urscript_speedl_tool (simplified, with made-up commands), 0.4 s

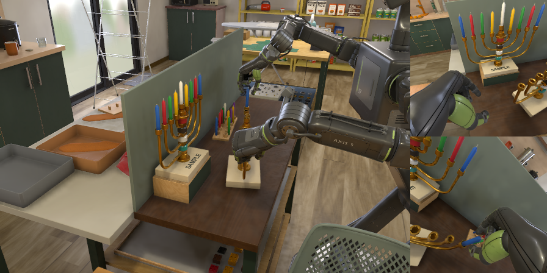R 165 444 1279, 0 100 4, -95 -1 32, 13, tips 15 27 124, 15 67 125, 7 44 72, -10 41 63, -22 40 58. L 120 471 832, 12 86 49, 97 0 -23, 20, tips 15 -23 124, 15 -71 126, 7 -43 74, -10 -40 66, -22 -39 60. Base. Camera 1542, 0 45 89, 100 0 0

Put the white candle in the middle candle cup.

right: speedl(in_tool([-0.078, 0.045, -0.038, -0.02, 0.05, 0.28]), a=5)
right: rq_move(221)
right: set_thumb([0.000, 0.000, 0.000])
right: set_index([0.000, 0.000, 0.000])
right: set_middle([0.000, 0.000, 0.003])
right: set_ring([0.000, 0.000, 0.006])
right: set_little([0.001, -0.001, 0.002])
left: speedl(in_tool([-0.001, 0.000, 0.000, 0.00, 0.00, 0.00]), a=5)
left: rq_move(204)
left: set_thumb([0.000, 0.000, 0.000])
left: set_index([0.000, 0.000, 0.000])
left: set_middle([0.000, 0.000, 0.000])
left: set_ring([0.000, 0.000, 0.000])
left: set_little([0.000, 0.000, 0.000])
set_base([0.000, 0.000, 0.000])
